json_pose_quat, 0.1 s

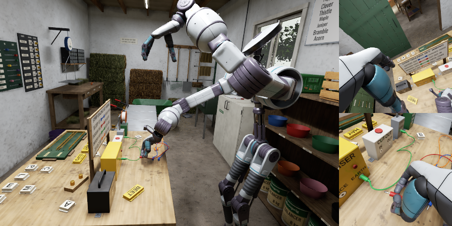R 754 -1 46, 35 28 -89, 9 -96 -26, 0, tips 23 46 132, 27 70 137, 9 56 78. L 698 139 656, 0 0 -100, -100 0 0, 119, tips 21 14 152, 30 -130 154, 6 -130 154. Base. Camera 867 1074 643, -23 -94 -26, -97 23 6
{"right": {"position": [0.754, -0.001, 0.046], "rotation": [0.138, -0.973, -0.022, -0.184], "gripper": 0.000, "thumb": [0.023, 0.046, 0.132], "index": [0.027, 0.070, 0.137], "middle": [0.009, 0.056, 0.078]}, "left": {"position": [0.698, 0.139, 0.656], "rotation": [0.000, 0.707, -0.707, 0.002], "gripper": 0.119, "thumb": [0.021, 0.014, 0.152], "index": [0.030, -0.130, 0.154], "middle": [0.006, -0.130, 0.154]}, "base": [0.000, 0.000, 0.000]}

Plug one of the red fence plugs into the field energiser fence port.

{"right": {"position": [0.764, 0.035, 0.045], "rotation": [0.147, -0.969, 0.052, -0.193], "thumb": [0.027, 0.071, 0.118], "index": [0.033, 0.043, 0.115], "middle": [0.009, 0.055, 0.079]}, "left": {"position": [0.698, 0.138, 0.655]}}
